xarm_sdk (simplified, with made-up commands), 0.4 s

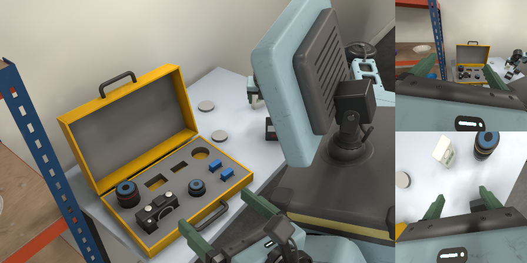R 405 -461 121, 13 -36 -92, -95 -32 -1, 82. L 177 299 488, 91 -40 -9, -41 -90 -17, 110. Base. Camera -10 612 961, 42 -63 -65, -87 -49 -8
right.set_servo_cartesian([405.1, -460.6, 120.7, -179.4, -22.4, -71.9])
right.set_gripper_position(633)
left.set_servo_cartesian([177.5, 299.4, 488.3, -118.6, -79.0, -85.5])
left.set_gripper_position(850)
base.move(0.0, 0.0, 0.0)

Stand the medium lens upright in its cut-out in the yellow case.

right.set_servo_cartesian([376.0, -552.4, 119.3, -179.7, -23.6, -88.0])
left.set_servo_cartesian([177.5, 299.5, 488.4, -118.7, -78.9, -85.3])
base.move(0.0, -0.1, 0.0)
